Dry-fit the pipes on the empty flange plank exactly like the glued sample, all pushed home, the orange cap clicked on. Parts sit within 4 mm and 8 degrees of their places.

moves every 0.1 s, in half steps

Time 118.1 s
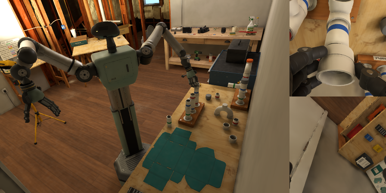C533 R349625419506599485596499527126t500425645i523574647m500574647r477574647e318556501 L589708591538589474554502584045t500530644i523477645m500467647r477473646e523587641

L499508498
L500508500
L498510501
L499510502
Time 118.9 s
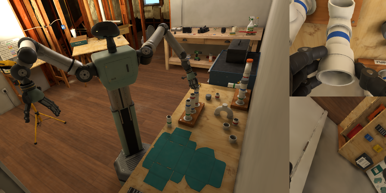C533 R349625419506599485596499527126t500425645i523574647m500574647r477574647e318556501 L589713590537589474554502584045t500530644i523477645m500467647r477473646e526590640

L499510502
L501506502
hold
hold
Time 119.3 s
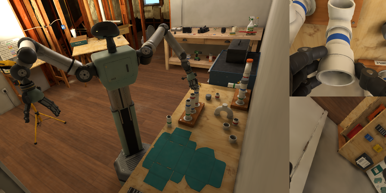C533 R348625419506599485596499527126t500425645i523574647m500574647r477574647e318556501 L589714590537589474554502584045t500530644i523477645m500467647r477473646e527591640

hold
L501500502
hold
Lt500477493i500508497m500521494
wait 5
Lt500478494i500507498m500519495r500512497
Lt500489498i500503499m500509498r500506499
Lt500500499i500499500m500500501r500500501
Lt500501500m500499500r500499500
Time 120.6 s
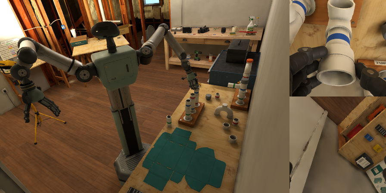C533 R349625419506599485596499527126t500425645i523574647m500574647r477574647e318556501 L590714590537589474554502584047t500532645i523477645m500466647r477473647e527591640

hold
Lt500501500i500499500m500500499r500499499
Li500498500m500499500r500498500
Lt500505500i500492501m500495500r500494500
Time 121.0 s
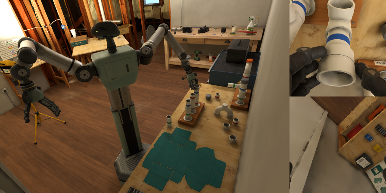C533 R349625419506599485596499527126t500425645i523574647m500574647r477574647e318556501 L590714591537589474554502584050t500533645i523476645m500465647r477471646e527591640

Lt500507500i500489501m500493500r500490500
Lt500506500i500490501m500495500r500493500
Lt500503500i500493501m500499500
Lm500502500
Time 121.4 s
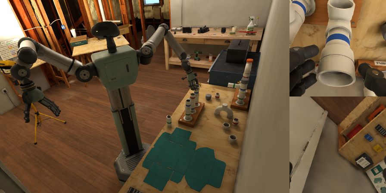C533 R349625419506599485596499527126t500425645i523574647m500574647r477574647e318556501 L590714590537589474554502584060t500538645i523465646m500460647r477464646e527591640

Li500497501
L500484500t500504500i500495500m500498499r500496500
L501462498t500501500i500499500m500501500r500499500
L520446484t500504500i500496500m500498500r500496500
